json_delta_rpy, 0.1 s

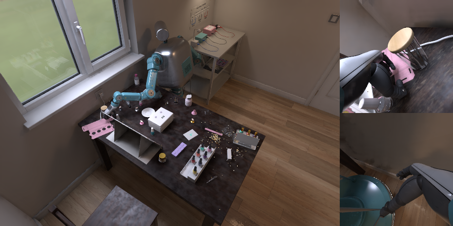R 167 -194 471, -34 52 -78, 90 -8 -43, 96, tips 15 -12 123, 21 106 124, 4 106 125. L 212 796 765, 0 2 -100, -28 -96 -2, 22, tips 17 -21 106, 17 -73 108, 7 -43 74. Base. Camera -856 1593 2058, 36 -61 -71, -86 -51 0

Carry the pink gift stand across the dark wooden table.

{"left": {"position": {"x": -0.9, "y": -1.1, "z": -5.0}}}
